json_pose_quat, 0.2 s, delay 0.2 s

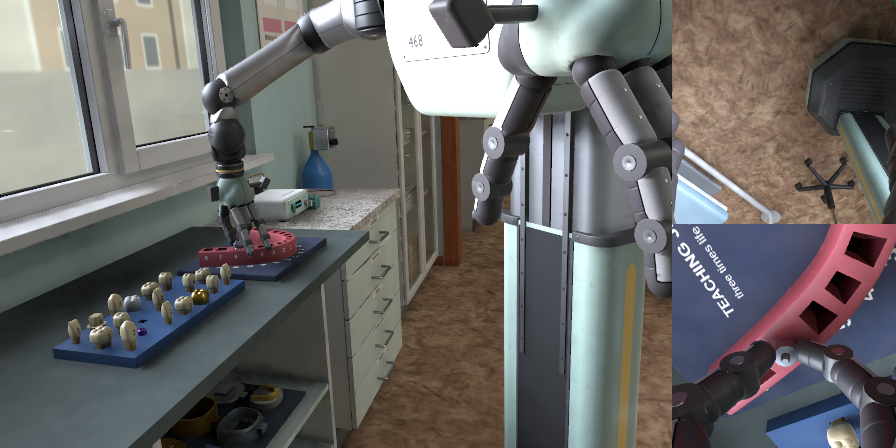R 295 -557 72, 0 -6 -100, -32 95 -6, 11, tips 0 -14 145, 23 82 144, 0 14 146, -23 80 145. L 353 433 312, 0 0 -100, 0 -100 0, 126, tips 0 76 145, 23 -74 147, 0 -74 147, -23 -74 147. Base. Camera 612 668 403, -41 -88 -24, -90 43 -7
{"right": {"position": [0.295, -0.557, 0.072], "rotation": [0.003, 0.162, -0.986, 0.031], "gripper": 0.011, "thumb": [0.000, -0.014, 0.145], "index": [0.023, 0.082, 0.144], "middle": [0.000, 0.014, 0.146], "ring": [-0.023, 0.080, 0.145]}, "left": {"position": [0.353, 0.433, 0.312], "rotation": [0.000, 1.000, 0.000, -0.001], "gripper": 0.126, "thumb": [0.000, 0.076, 0.145], "index": [0.023, -0.074, 0.147], "middle": [0.000, -0.074, 0.147], "ring": [-0.023, -0.074, 0.147]}, "base": [0.000, 0.000, 0.000]}

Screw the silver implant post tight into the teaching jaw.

{"right": {"position": [0.298, -0.557, 0.072], "rotation": [-0.011, -0.258, -0.966, 0.030], "gripper": 0.000, "thumb": [0.000, -0.007, 0.142], "middle": [0.000, 0.001, 0.142], "ring": [-0.023, 0.079, 0.145]}, "base": [0.000, 0.000, 0.001]}
